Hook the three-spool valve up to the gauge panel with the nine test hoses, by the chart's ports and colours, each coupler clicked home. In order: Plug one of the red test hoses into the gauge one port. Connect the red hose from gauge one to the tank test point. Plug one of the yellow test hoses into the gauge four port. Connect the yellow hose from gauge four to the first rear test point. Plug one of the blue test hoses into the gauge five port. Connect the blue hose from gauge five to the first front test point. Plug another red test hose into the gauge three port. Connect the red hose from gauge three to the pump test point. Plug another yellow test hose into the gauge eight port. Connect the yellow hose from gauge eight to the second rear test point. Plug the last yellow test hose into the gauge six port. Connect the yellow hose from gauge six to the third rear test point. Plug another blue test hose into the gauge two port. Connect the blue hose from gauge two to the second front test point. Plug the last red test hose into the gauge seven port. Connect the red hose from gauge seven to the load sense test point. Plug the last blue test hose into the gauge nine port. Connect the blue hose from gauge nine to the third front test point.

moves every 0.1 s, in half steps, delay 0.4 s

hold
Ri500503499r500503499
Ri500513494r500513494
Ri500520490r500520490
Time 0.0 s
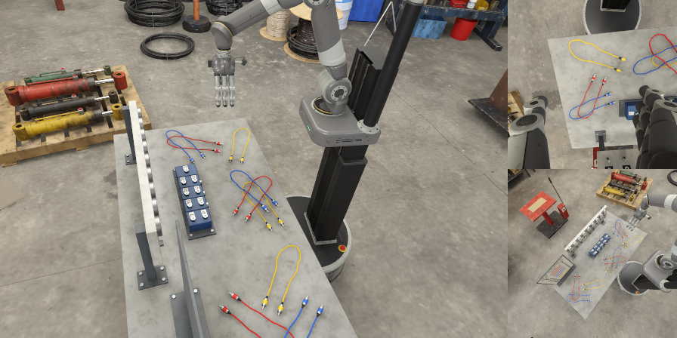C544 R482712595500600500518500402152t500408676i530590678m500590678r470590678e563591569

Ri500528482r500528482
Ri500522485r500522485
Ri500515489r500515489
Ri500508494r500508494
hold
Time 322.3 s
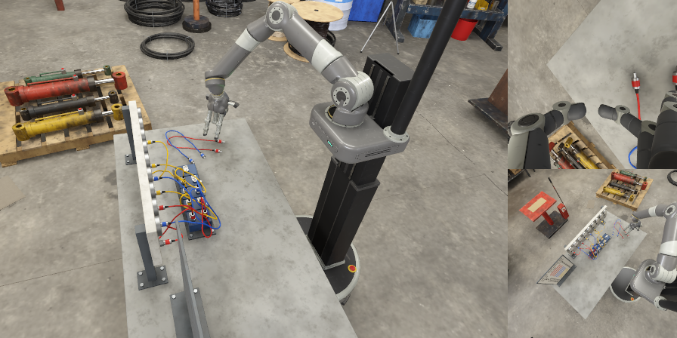C544 R480764615511595529458531415018t500478658i530622659m500519660r470624657e537624588

R494500481515580504500
R494498481518578505500e477520482
R496498480519578505500
R499498483521578504500
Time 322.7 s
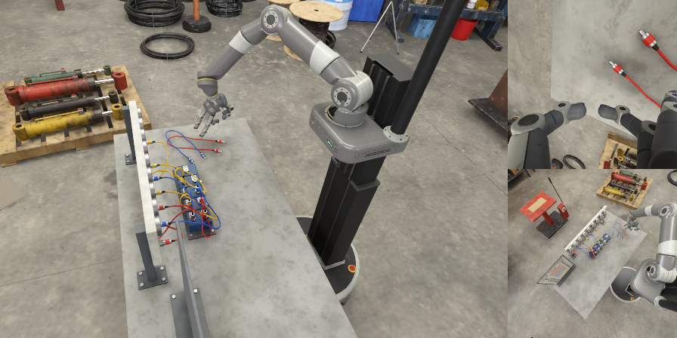C544 R479764610522594525414531458018t500478658i530622659m500519660r470624657e532626584

R496498482523578503500
R496500482525576502500
R496500480527576501500e477526477
R494500481529576501500e478530479
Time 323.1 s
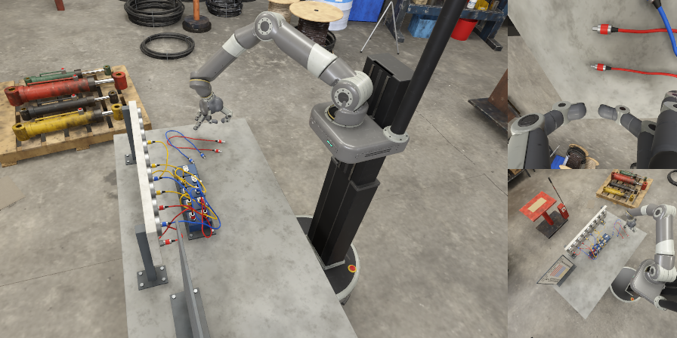C544 R479764606532592521406528519018t500478658i530622659m500519660r470624657e526631579

R495504485532574499500e476534475
R496508482532574499500e476536475
R497518484533572496500e481546476
R498526490531564497500
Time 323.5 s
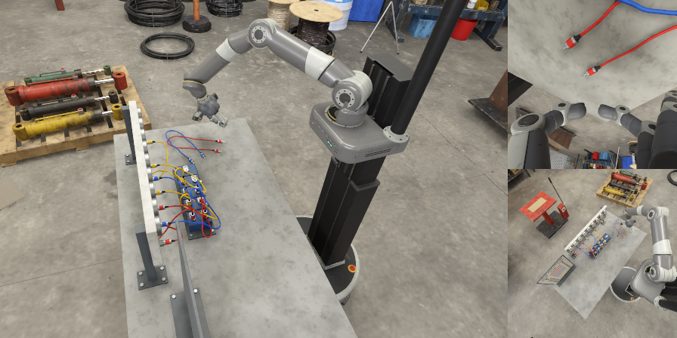C544 R478763602541590516434517574018t500478658i530622659m500519660r470624657e521635574

R499532494519538498500
R498530496506512499500
R500520500
R502510499
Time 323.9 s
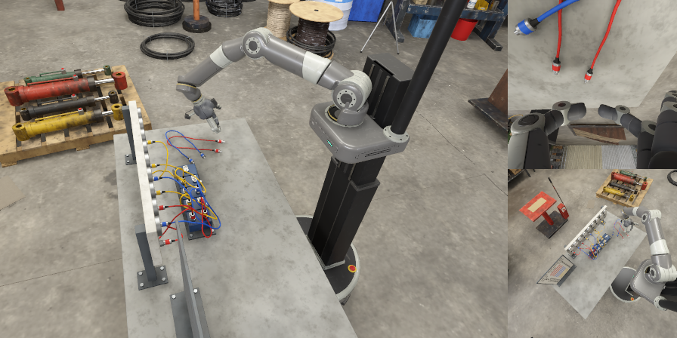C544 R477765598551585512486495599018t500478658i530622659m500519660r470624657e516644569

R500504500
hold
R500500500500500500500
hold
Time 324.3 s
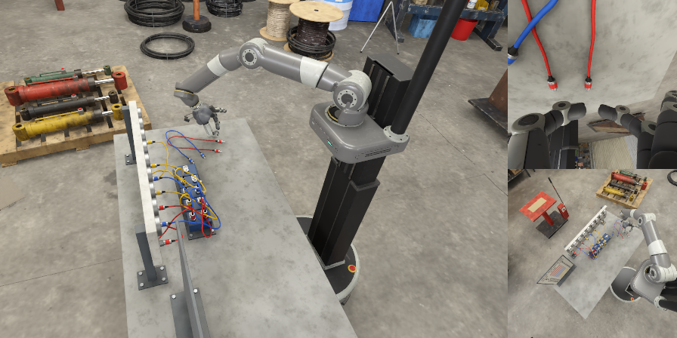C544 R477771597554584510503486599018t500478658i530622659m500519660r470624657e514652567

hold
R499522503
R499546503
R501558502500502500500
R499554503
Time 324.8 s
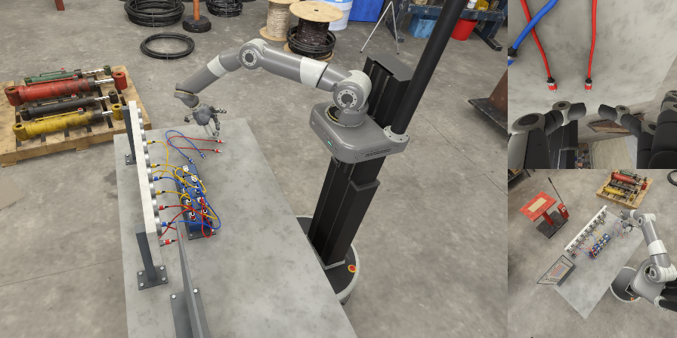C544 R477772597553584510503486599018t500478658i530622659m500519660r470624657e514652567

R500546500
R500534500
R500518500
hold
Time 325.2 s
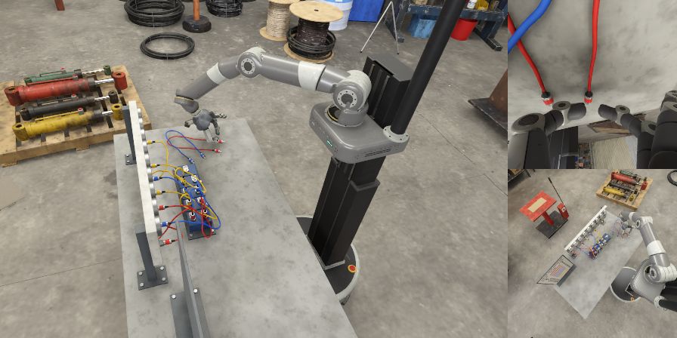C544 R477782598554584509504486599018t500478658i530622659m500519660r470624657e513660566

Rt500504501i500502498m500495500
hold
hold
Rt500503501m500495500
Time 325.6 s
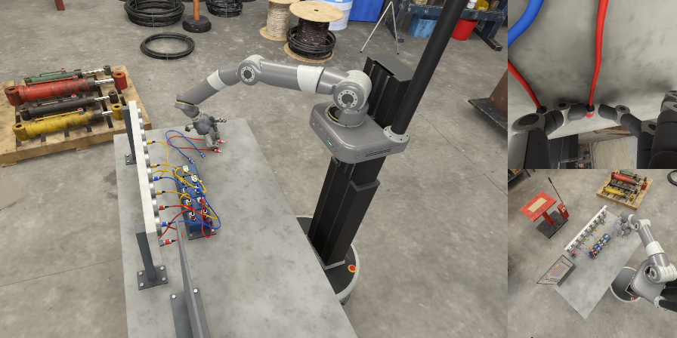C544 R477787598553584509504486599017t500479657i530622659m500519660r470624657e513668566

Rm500495500
Rt500501499m500495497r500499501
Rt500508495i500499500m500485490r500495505
Rt500514491i500496503m500475482r500493506
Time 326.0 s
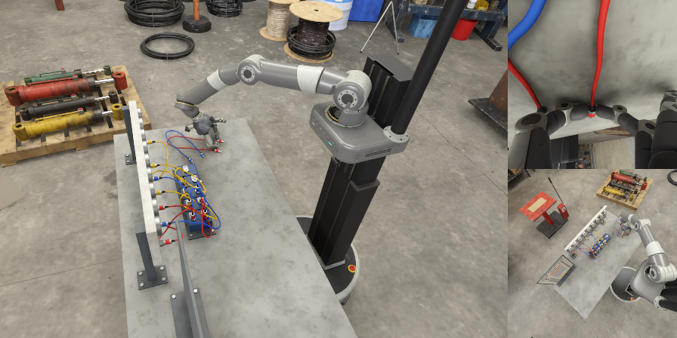C544 R477787598553584509504487599010t500482657i530621660m500515660r470624657e513668566

R503500501t500517489i500493505m500473480r500493506
R503492501t500518489i500494504m500471480r500492506
R502482499t500519489i500495503r500492506
R499474498t500519488i500497502r500492506
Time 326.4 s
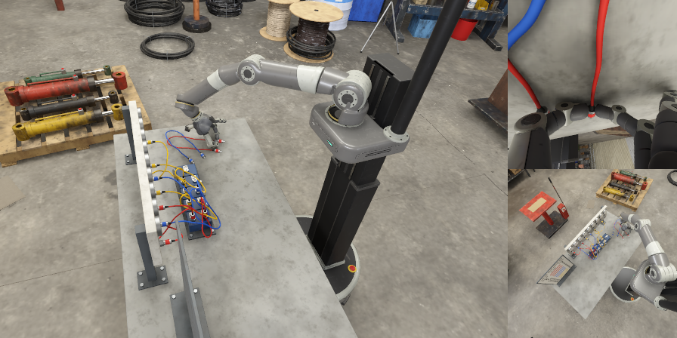C544 R477787598553584509504487599009t500482657i530619662m500514660r470623659e513668566

R500464500t500518488m500473482r500492505
R500450500t500515490i500501499m500478486r500492505
R500440500t500512492i500501500m500483490r500492505e504448509
R500440500t500511493i500502499m500485492r500492505
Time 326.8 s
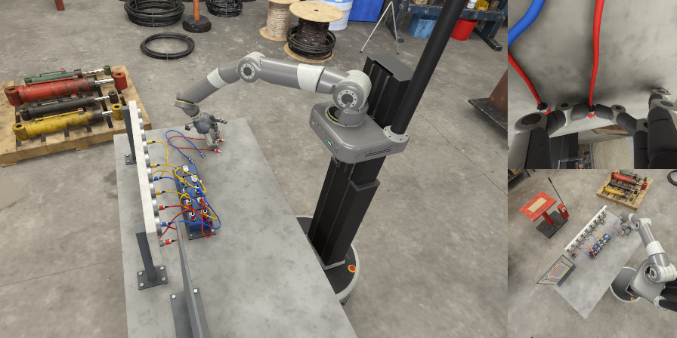C544 R477784598553584510504486599008t500482658i530606671m500513660r470613666e513665566

R500450500t500510494m500486493r500493504
R501466502i500503498r500497501
R502482499m500486492
R502492499r500499500
